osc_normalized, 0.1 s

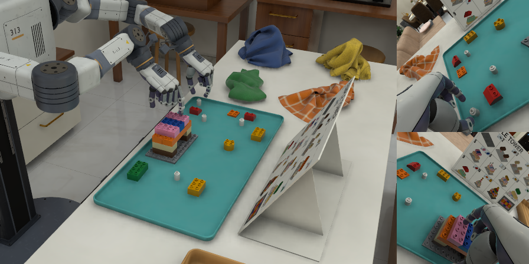R 518 96 112, 0 1 -100, 100 -3 0, 53, tips 15 0 124, 15 93 125, 6 44 70, -10 41 60, -22 40 55. L 525 331 53, 0 0 -100, -100 5 0, 18, tips 15 -24 124, 15 -70 125, 6 -44 74, -10 -40 66, -21 -39 59. Camera 1073 -1005 800, -32 78 -53, 92 39 2

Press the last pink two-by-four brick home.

[-0.010, 0.001, -0.035, 0.000, 0.000, 0.000, -0.09, 0.000, 0.000, 0.000, 0.000, 0.000, 0.000, 0.000, 0.000, 0.000, 0.000, 0.000, 0.000, -0.005, 0.007, -0.002, 0.000, 0.000, 0.000, 0.000, 0.000, 0.000, 0.63, 0.000, 0.000, 0.000, 0.000, 0.000, 0.000, 0.000, 0.000, 0.000, 0.000, 0.000, 0.000, 0.000, 0.000, 0.000]
